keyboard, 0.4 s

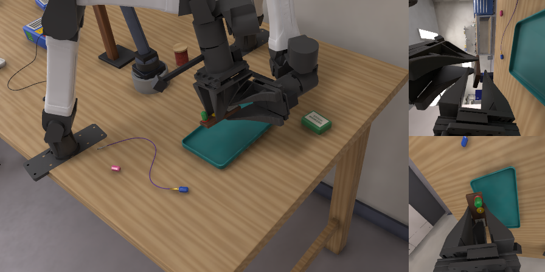R -43 612 702, 16 97 -17, -59 24 77, 29. L -12 621 724, -81 2 -59, 15 97 -18, 31. Camera 1533, -7 69 72, 99 10 0

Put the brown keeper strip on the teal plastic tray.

R> x10 L> d9 w4 z5
